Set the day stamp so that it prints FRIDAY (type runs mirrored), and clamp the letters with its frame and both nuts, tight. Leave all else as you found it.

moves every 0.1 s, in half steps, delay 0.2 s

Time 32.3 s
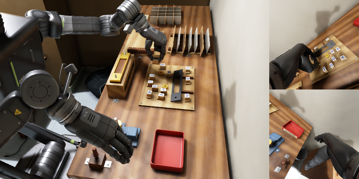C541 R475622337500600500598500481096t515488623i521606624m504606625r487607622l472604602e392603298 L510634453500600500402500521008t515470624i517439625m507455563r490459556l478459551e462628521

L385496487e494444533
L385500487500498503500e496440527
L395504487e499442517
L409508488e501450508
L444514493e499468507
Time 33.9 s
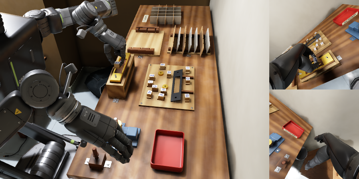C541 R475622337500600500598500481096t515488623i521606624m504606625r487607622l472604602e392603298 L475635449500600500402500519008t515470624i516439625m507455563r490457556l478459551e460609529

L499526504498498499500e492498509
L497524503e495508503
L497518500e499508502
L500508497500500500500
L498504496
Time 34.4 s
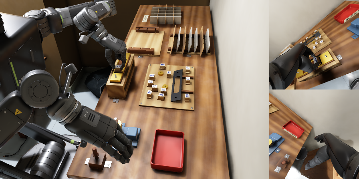C541 R475622337500600500598500481096t515488623i521606624m504606625r487607622l472604602e392603298 L475642449500600500401500516008t515470624i516439625m507455563r490457556l478459551e459609531

hold
L497502500
hold
hold
hold
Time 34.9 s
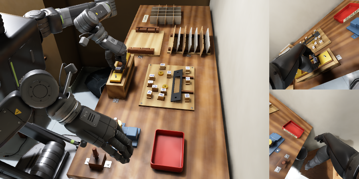C541 R475622337500600500598500481096t515488623i521606624m504606625r487607622l472604602e392603298 L475643449500600500401500516008t515470624i516439625m507455563r490457556l478459551e460610530

Lt502491498i501508498
Lt500501500i500501500
Li500499500
Lt500501500i500499500
Lt500502500i500498500
Lt500502500i500497500
Lt500504500i499494500m500501504r500502504l500500502
Lt500502500i499496500m500501506r500501504l500501503
Lm500500507r500502507l501502506
Lm500500506
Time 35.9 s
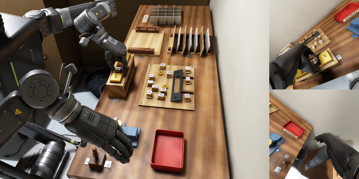C541 R475622337500600500598500481096t515488623i521606624m504606625r487607622l472604602e392603298 L475643449500600500401500516016t515475624i516432626m507456566r490458559l478459553e459610531

Lm500500502r500500504l500500503
Lm500500502r500500502l500500502
L499486502500498500500m500500502r500500502l500500502
L500466503500496500500
L522458508500480500500m499500502r500500502e507466488
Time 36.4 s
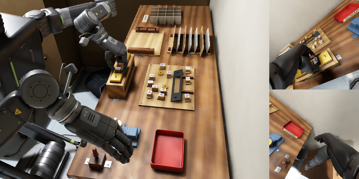C541 R475622337500600500598500481096t515488623i521606624m504606625r487607622l472604602e392603298 L475642449500600500401500516016t515475624i516432626m507456572r490459564l478460558e460610530

L559470516500456500500e507446488
L590486526500436500500m500500501e508434481
L603494532500428500500m500500501e509432473
L606498531500426500500e512438463
L606498531501426498500r500501500e515440450
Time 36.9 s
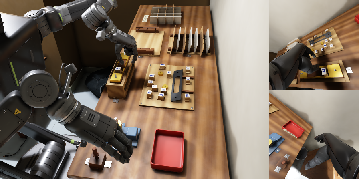C541 R475622337500600500598500481096t515488623i521606624m504606625r487607622l472604602e392603298 L491636453499600500403499477016t515475624i516432626m506456574r490459566l478460559e461597526

L604500530501426498500e516446441
L604502530501426498500e520458431
Re497496500 L600516529501426498500e526486426
L593538528501426498500e530520421
L574560523501428498500l500501501e531538417
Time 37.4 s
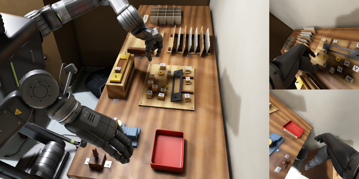C541 R475622337500600500598500481096t515488623i521606624m504606625r487607622l472604602e392603298 L518637460499600500436499423016t515475624i516431626m506456574r490460566l478460559e466586511

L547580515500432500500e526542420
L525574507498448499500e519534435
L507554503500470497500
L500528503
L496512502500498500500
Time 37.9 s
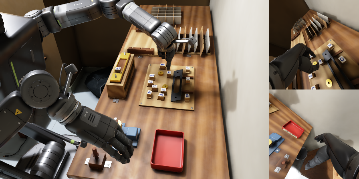C541 R475622337500600500598500481096t515488623i521606624m504606625r487607622l472604602e392602298 L530654463500600500482500402016t515475624i516431626m506456574r490460566l478461560e471594495

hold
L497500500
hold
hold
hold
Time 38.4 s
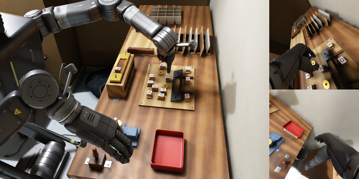C541 R475622337500600500598500481096t515488623i521606624m504606625r487607622l472604602e392602298 L530655463500600500483500402016t515475624i516431626m506456574r490460566l478461560e471595494

L494496485500502500500
L491496467500506500500
L490498461
L493498474
L496498486
L497498497
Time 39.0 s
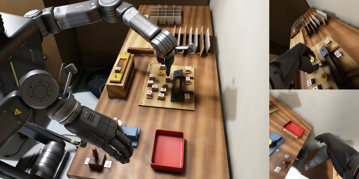C541 R475622337500600500598500481096t515488623i521606624m504606625r487607622l472604602e392602298 L528655456500600500480500402016t515475624i516431626m506456574r490460566l478461560e472595490

hold
hold
L499498502
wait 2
L499514502
L497530500500502500500t500497500i500504500
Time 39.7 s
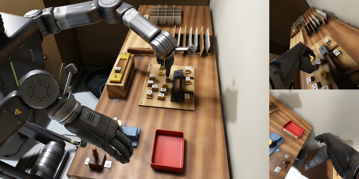C541 R475622337500600500598500481096t515488623i521606624m504606625r487607622l472604602e392602298 L528655456500600500480500402016t515475624i516431626m506456574r490460566l478461560e472595489

L496536502t500495500i500506500
L497526503t500495500i500507500
L499514504t500495500i500507500
Lt500499500i500503499
Lt500493498i501508497m500500499r500499499l501499499
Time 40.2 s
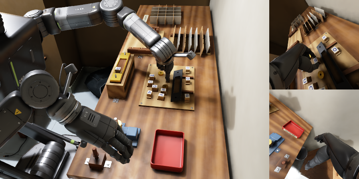C541 R475622337500600500598500481096t515488623i521606624m504606625r487607622l472604602e392602298 L528662456499600500479500402010t515472625i516437626m506456574r490460566l478461560e472599489

Lt501486496i502514495m500500497r500500497l501500497
Lt502482494i503517494l501499497
L499498502m500500497r500500497
Lt502482494i503517494m500500497r500500497l501500497
L499488502t501483495m500500497r500500497l500500498
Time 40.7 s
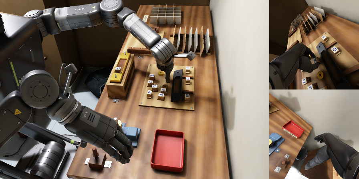C541 R475622337500600500598500481096t515488623i521606624m504606625r487607622l472604602e392602298 L528662456500600500479500402008t515470624i516439625m506456571r490460563l479460557e472599489

L499470502m500500497r500500497l500500498
L496446502498510499500m500500497r500500497l500500498e496464512
L493424502498530499500
L482410503500548500500t502483495m500500497r500499497l500499498
L467406499500560500500
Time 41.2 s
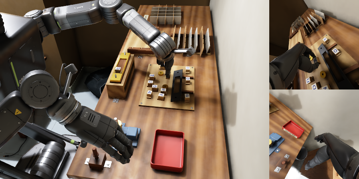C541 R475622337500600500598500481096t515488623i521606624m504606625r487607622l472604602e392603298 L528655456500600500475500403008t515470624i516439625m506456567r490460559l479460554e472596490

L449418500500566500500m500500497l500499498
L430432498500568500500e467454582
R499498502 L416452499500568500500m500499498r499499499l500499499e463464581
L406468496499568502500e460474581
L400482496499568502500
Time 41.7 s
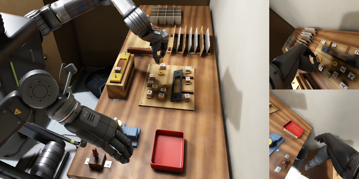C541 R475622337500600500598500481096t515488623i521606624m504606625r487607622l472604602e392603298 L517635455500600500428500430008t515470624i516439625m506456564r490459557l478459551e466582508

L399492498499568502500r500498499
L400494496500568500500
L397498497500568500500
L403502496500564503500e462512560
L413506497500558503500e464512554
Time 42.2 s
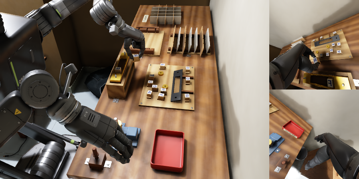C541 R475622337500600500598500481096t515488623i521606624m504606625r487607622l472604602e392603298 L489632454501600500401501488008t515470624i516439625m506455563r490457556l478458551e454581530

L436510497499544502500
L467514499
L490514500499506502500t503483495
L499508502
L499502502
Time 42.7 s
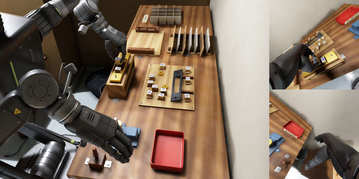C541 R475622337500600500598500481096t515488623i521606624m504606625r487607622l472604602e392603298 L476635454500600500402500520008t515470624i516439625m506455563r490457556l478458551e449584539

hold
hold
hold
hold
L500504500500498500500
L502512501
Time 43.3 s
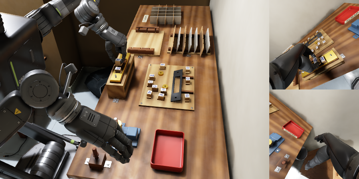C541 R475622337500600500598500481096t515488623i521606624m504606625r487607622l472604602e392603298 L476636454500600500402500520008t516470624i516439625m506455563r490457556l478458551e449584539

L500522503500498500500
L499526502
L497524500
L497518500
L497510497
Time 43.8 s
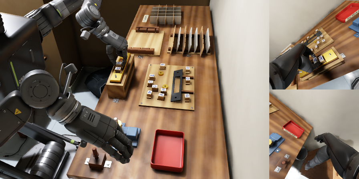C541 R475622337500600500598500481096t515488623i521606624m504606625r487607622l472604602e392603298 L476640454500600500402500518008t516470624i516439625m506455563r490457556l478458551e450586538

L497504495
L498500496
hold
L499500502
hold
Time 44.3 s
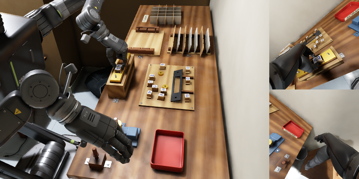C541 R475622337500600500598500481096t515488623i521606624m504606625r487607622l472604602e392603298 L476643453500600500402500518008t516470624i516439625m506455563r490457556l478458551e452587537

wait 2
Lt501491498i501509498
Lt500501500i500501500
Li500499500
Lt500502500i500499500
Lt500501500i500498500
Lt500502500i500497500
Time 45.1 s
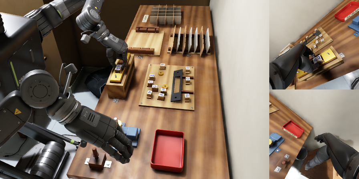C541 R475622337500600500598500481096t515488623i521606624m504606625r487607622l472604602e392603298 L476643453500600500402500518012t516473624i516437626m506455563r490457556l478458551e452587537

Lt500504500i500494500m500501504r500502504l500501503
Lt500503500i499495500m500501506r500501504
Lt500501500m500500506r500502507l501502506
Lm500500506r500500504
Lm500500505r500500504l500500503
Lm500501504r500500502l500500502
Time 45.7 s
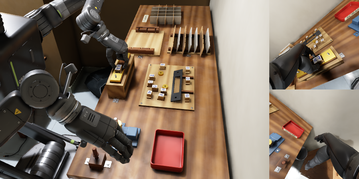C541 R475622337500600500598500481096t515488623i521606624m504606625r487607622l472604602e392603298 L476643453500600500402500518017t516476624i516431626m506456568r490459560l478460555e452587537

L499486502m500500502r500500502l500500502
L499468502m500500502
L517462511r500501501e486482504
L549470529r500501501
L579482546
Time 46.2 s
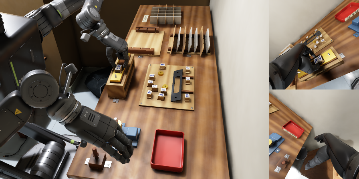C541 R475622337500600500598500481096t515488623i521606624m504606625r487607622l472604602e392603298 L476639453500600499402500518017t516475624i515431626m506456574r490459565l478461559e450585538

L594492555
L597498555
L597498555
L597500555e494510508
L594506555
